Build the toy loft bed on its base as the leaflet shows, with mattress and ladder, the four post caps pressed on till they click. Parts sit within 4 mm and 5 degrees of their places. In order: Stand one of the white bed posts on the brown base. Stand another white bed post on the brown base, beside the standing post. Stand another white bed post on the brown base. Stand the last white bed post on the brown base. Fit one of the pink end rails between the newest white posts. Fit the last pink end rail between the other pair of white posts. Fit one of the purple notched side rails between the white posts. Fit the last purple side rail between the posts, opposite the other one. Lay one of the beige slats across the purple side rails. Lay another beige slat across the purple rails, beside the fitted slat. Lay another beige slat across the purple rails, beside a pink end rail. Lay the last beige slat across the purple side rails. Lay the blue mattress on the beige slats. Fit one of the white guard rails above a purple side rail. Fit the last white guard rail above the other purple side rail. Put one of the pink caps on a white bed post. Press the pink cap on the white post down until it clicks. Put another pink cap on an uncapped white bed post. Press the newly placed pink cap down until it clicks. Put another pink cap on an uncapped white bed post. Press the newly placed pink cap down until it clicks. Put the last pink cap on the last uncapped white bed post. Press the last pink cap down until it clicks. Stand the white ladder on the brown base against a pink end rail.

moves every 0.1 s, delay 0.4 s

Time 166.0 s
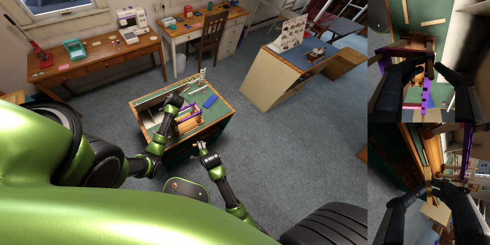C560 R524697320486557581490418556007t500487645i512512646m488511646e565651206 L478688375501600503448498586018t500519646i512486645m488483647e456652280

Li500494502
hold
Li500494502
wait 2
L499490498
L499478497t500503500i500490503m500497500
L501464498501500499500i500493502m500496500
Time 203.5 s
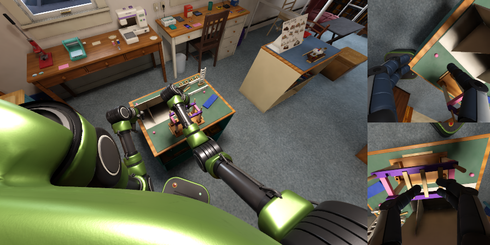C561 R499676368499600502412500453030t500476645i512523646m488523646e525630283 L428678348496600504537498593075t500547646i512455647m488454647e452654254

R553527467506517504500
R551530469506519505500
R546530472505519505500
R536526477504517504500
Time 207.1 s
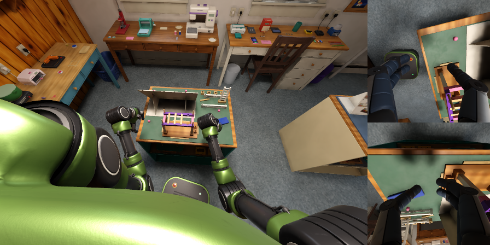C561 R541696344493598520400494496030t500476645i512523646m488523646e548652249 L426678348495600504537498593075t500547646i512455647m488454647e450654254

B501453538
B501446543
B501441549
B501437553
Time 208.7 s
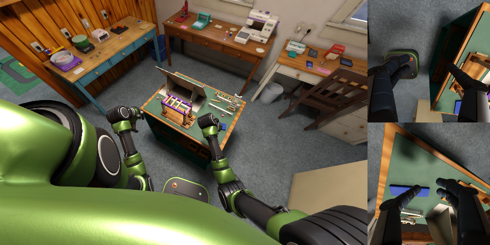C560 R541696344493598520400494496030t500476645i512523646m488523646e546652250 L427678349495600504537498593075t500547646i512455647m488454647e449654257

B500492507
B499495505
B500489508
B500479515
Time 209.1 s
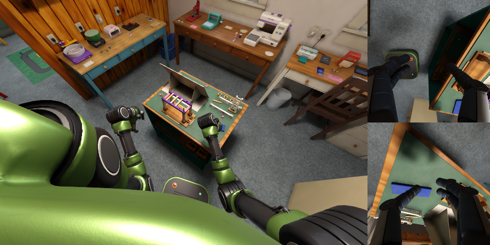C560 R541696344493598520400494496030t500476645i512523646m488523646e547652250 L427677349495600504537498593075t500547646i512455647m488454647e450654256

B500470523
B500461530
B500453535
B501446541
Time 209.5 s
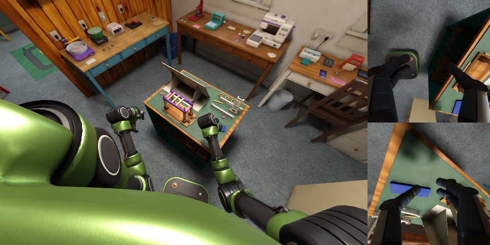C561 R543696343494598520400495496030t500476645i512523646m488523646e551652248 L428678348496600504537498593075t500547646i512455647m488454647e453654255

B501441545
B502437549
B502434551
B502431553
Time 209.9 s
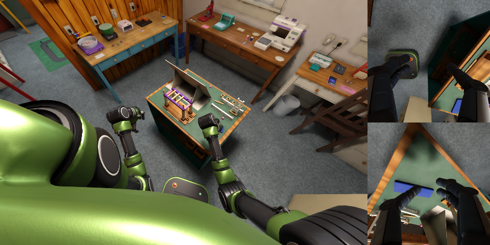C561 R542696344493598520400494496030t500476645i512523646m488523646e547652249 L428678349495600504537498593075t500547646i512455647m488454647e450654256

B502430554
B502430554
B502432552
L500500500 B502435550
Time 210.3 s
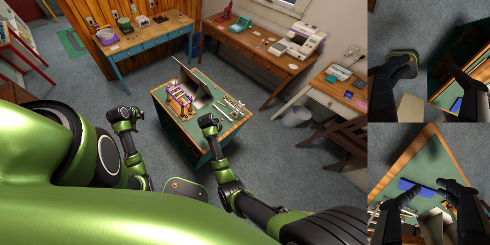C561 R542696344493598520400494496030t500476645i512523646m488523646e547652249 L428678349496600504537498593075t500547646i512455647m488454647e449654257

B502439547
B501444543
B500450538
B500457533
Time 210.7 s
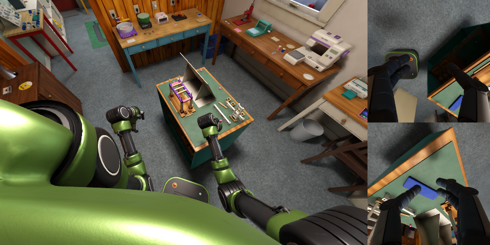C560 R541696344493598520400494496030t500476645i512523646m488523646e546652250 L427678349495600504537498593075t500547646i512455647m488454647e449654257

B500465527
B500474520
B500483513
B500492507
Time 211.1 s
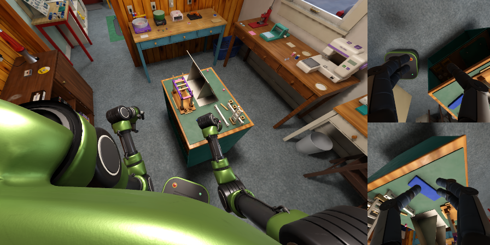C560 R541696344493598520400494496030t500476645i512523646m488523646e548652249 L427678349495600504537498593075t500547646i512455647m488454647e451654255

B502495504
B505491508
B509483515
B513474522
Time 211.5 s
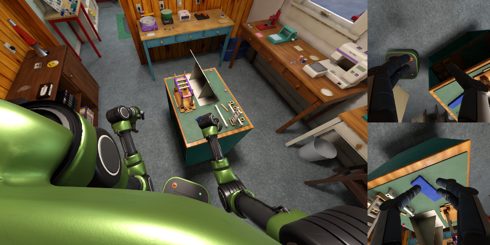C560 R541696344493598520400494496030t500476645i512523646m488523646e548652250 L427678349495600504537498593075t500547646i512455647m488454647e450654255

B517466528
B521459534
B524453539
B527448544
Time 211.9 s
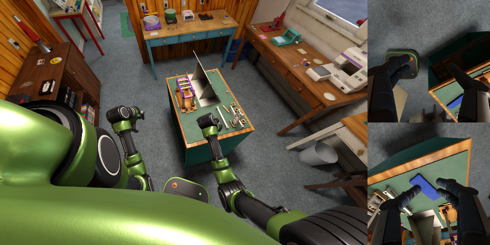C561 R543696344494598520400495496030t500476645i512523646m488523646e551652248 L428678349496600504537498593075t500547646i512455647m488454647e453654255

B530445548
B532442550
B533440552
B533438553
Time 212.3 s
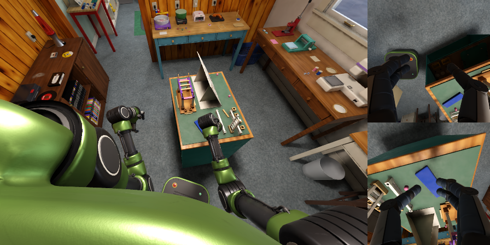C560 R542696344493598520400494496030t500476645i512523646m488523646e547652248 L428678349495600504537498593075t500547646i512455647m488454647e449654255

B533438553
B532439552
B531442550
B530445548
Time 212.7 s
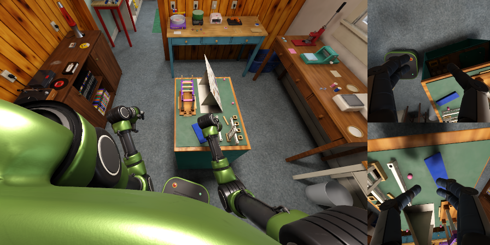C560 R542696344493598520400494496030t500476645i512523646m488523646e546652248 L427678349496600504537498593075t500547646i512455647m488454647e449654255

B528449544
B524454539
B520461534
B517467528
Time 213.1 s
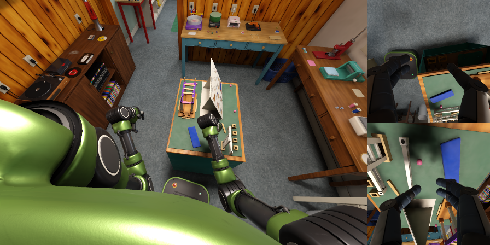C560 R541696344493598520400494496030t500476645i512523646m488523646e546652248 L427678349495600504537498593075t500547646i512455647m488454647e448654256

B513474522
B509482515
B504491508
hold
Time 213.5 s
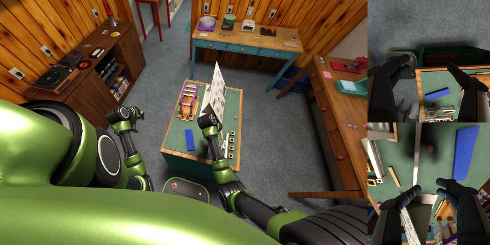C561 R541697344493598520400494496030t500476645i512523646m488523646e546652248 L427678349495600504537498593075t500547646i512455647m488454647e449654255

hold
hold
hold
hold
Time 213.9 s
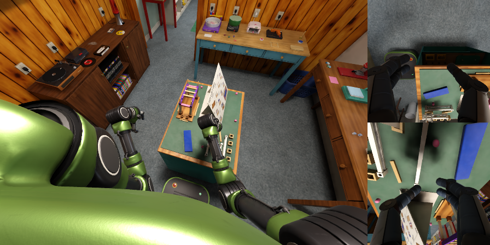C561 R541697343493598520400494496030t500476645i512523646m488523646e548652249 L427678348495600504537498593075t500547646i512455647m488454647e450654254

hold
hold
hold
hold
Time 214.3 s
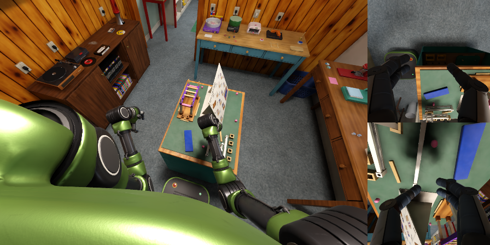C561 R542696344493598520400494496030t500476645i512523646m488523646e550652249 L427678349496600504537498593075t500547646i512455647m488454647e452654255

R508503502498500500500
R519507505496501499500
R532512510494502498500
R541516514493503497500
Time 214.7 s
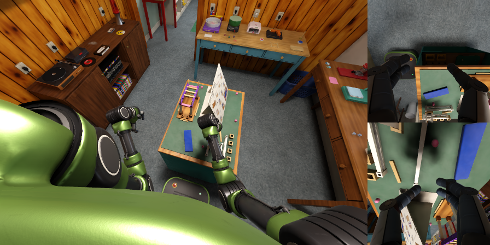C561 R542696344493598520400494496030t500476645i512523646m488523646e549652249 L427678349495600504537498593075t500547646i512455647m488454647e452654255

R548519516491503497500
R550521516490503497500
R546521515491502497500
R539521512493502497500
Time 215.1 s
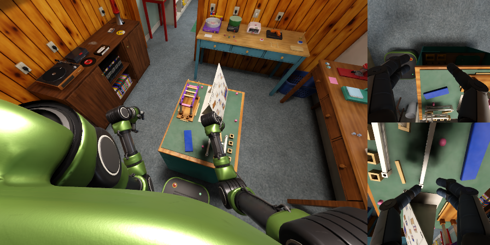C561 R548699346495599515400495498030t500476645i512523646m488523646e550651252 L427678349496600504537498593075t500547646i512455647m488454647e452654255

R527521508495501498500
R516521504
R507514501
hold
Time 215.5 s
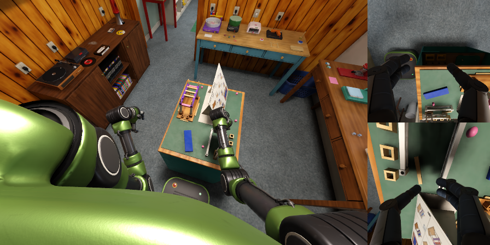C561 R564707351498600504400498501030t500476645i512523646m488523646e552648262 L427678349495600504537498593075t500547646i512455647m488454647e452654255

hold
R500500499
hold
hold
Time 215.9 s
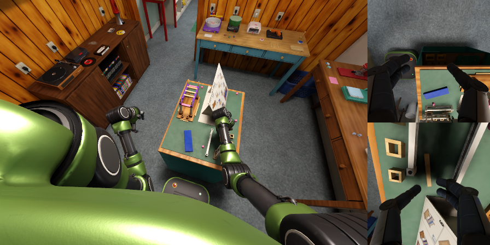C561 R570713353499600500400499502030t500476645i512523646m488523646e554646267 L427678349495600504537498593075t500547646i512455647m488454647e452654254

hold
R500508499500501499500t500504500i500496500m500497500
R499517499i500495500m500496500
R499524499t500504500m500496500
R499525499t500501500i500499500m500499500
R500524499t500504499i500497499m500497499
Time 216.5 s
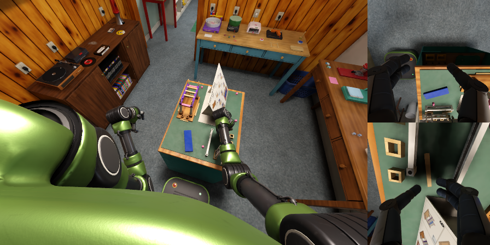C561 R570713353500600501400500502030t500476645i512523646m488523646e554646267 L427678349495600504537498593075t500547646i512455647m488454647e452654254

R500521499t500501500i500499500m500499500
R500514499t500504499i500497499m500497499
Rt500500501i500500501m500499501
Rt500502500i500499500m500499500
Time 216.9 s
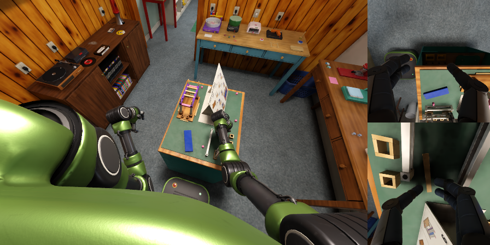C561 R569721353500600500400500503022t500480645i512519646m488519646e554645269 L427678349495600504537498593075t500547646i512455647m488454647e452654254

Rt500505498i500496499m500497499
Rt500507497i500494498m500495498
Rt500505498i500496499m500497499
Rt500504499i500496499m500497499
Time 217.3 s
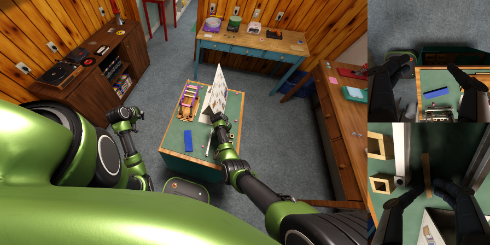C561 R569725353501600501400501503017t500483645i512517646m488517646e554644271 L427678349495600504537498593075t500547646i512455647m488454647e452654255

Rt500504499m500497499
R501495498m500496499
R501487498t500504499i500496499
R501479499
